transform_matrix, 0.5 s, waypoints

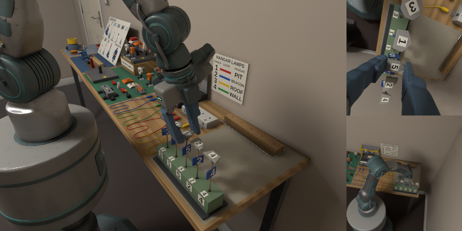R 426 -208 991, 23 -2 -97, 93 29 22, 36. Base. Camera 260 -640 1313, 22 83 -52, 96 -27 -2
matrix: -0.279 0.931 0.234 0.426 0.956 0.292 -0.023 -0.208 -0.090 0.217 -0.972 0.991; gripper: 0.036
base: 0.000 0.000 0.000

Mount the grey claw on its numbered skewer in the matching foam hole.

matrix: -0.280 0.931 0.233 0.426 0.956 0.293 -0.022 -0.208 -0.089 0.217 -0.972 0.988; gripper: 0.090
